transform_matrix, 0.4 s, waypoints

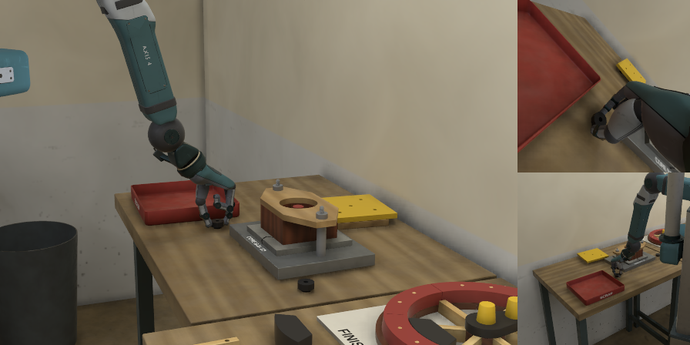R 280 537 868, 0 0 -100, 40 91 0, 13, tips 15 27 124, 15 67 125, 7 44 63. Base. Camera 1360 -546 1361, -64 73 -24, 75 66 0
matrix: -0.915 0.404 0.001 0.280 0.404 0.915 0.003 0.537 0.000 0.004 -1.000 0.868; gripper: 0.013; thumb: 0.015 0.027 0.124; index: 0.015 0.067 0.125; middle: 0.007 0.044 0.063
base: 0.000 0.000 0.000

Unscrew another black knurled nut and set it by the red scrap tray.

matrix: -0.915 0.404 0.002 0.280 0.404 0.915 0.004 0.537 0.000 0.004 -1.000 0.868; gripper: 0.012; thumb: 0.015 0.026 0.124; index: 0.015 0.068 0.125
